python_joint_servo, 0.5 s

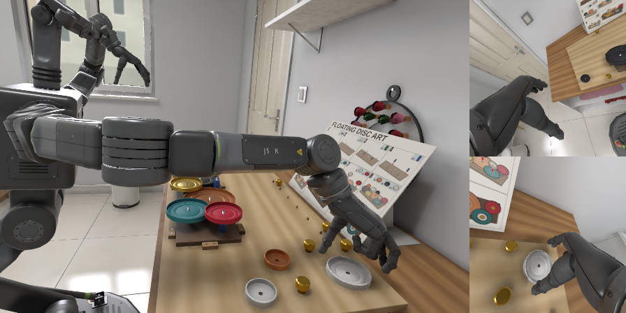R joints 109 64 -109 60 71 -60 50, 586 -620 59, 0 0 -100, 69 -72 0, 96, tips 16 -11 123, 23 104 125, 6 104 125, -10 40 66, -22 39 59. L joints 149 65 -74 124 -66 110 -115, 280 248 348, 0 0 -100, -100 0 0, 96, tips 15 12 123, 21 -106 124, 4 -106 125, -13 -107 122, -28 -104 102. Torso joints 218. Base. Camera 158 -883 372, 46 84 -27, 89 -46 7
right.servo_j([1.904, 1.109, -1.897, 1.040, 1.244, -1.045, 0.866])
right.gripper.move(0.096)
right.move_thumb(0.016, -0.011, 0.123)
right.move_index(0.023, 0.104, 0.125)
right.move_middle(0.006, 0.104, 0.125)
right.move_ring(-0.010, 0.040, 0.066)
right.move_little(-0.022, 0.039, 0.059)
left.servo_j([2.602, 1.128, -1.288, 2.168, -1.158, 1.924, -2.006])
left.gripper.move(0.096)
left.move_thumb(0.015, 0.012, 0.123)
left.move_index(0.021, -0.106, 0.124)
left.move_middle(0.004, -0.106, 0.125)
left.move_ring(-0.013, -0.107, 0.122)
left.move_little(-0.028, -0.104, 0.102)
torso.move(0.218)
base.move(0.000, 0.000, 0.000)

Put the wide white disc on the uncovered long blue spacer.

right.servo_j([1.885, 1.118, -1.954, 1.065, 1.246, -0.985, 0.915])
right.move_thumb(0.015, -0.009, 0.124)
right.move_index(0.023, 0.102, 0.126)
right.move_middle(0.006, 0.102, 0.125)
right.move_little(-0.021, 0.039, 0.059)
